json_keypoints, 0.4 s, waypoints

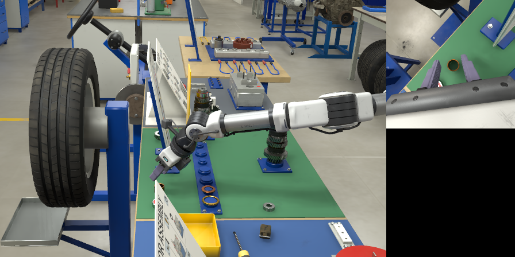R 1008 -6 66, 46 -35 -81, -59 -81 1, 43. Base. Camera 1024 1284 748, -8 -92 -38, -100 7 4
{"arm": {"points": [952.2, 35.5, 163.9, 1026.5, 19.1, 65.9, 989.1, -31.8, 66.4]}, "base": [0.0, 0.0, 0.000]}

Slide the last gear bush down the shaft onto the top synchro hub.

{"arm": {"points": [953.1, 34.6, 120.3, 1026.9, 18.2, 21.9, 989.5, -32.7, 22.6]}}
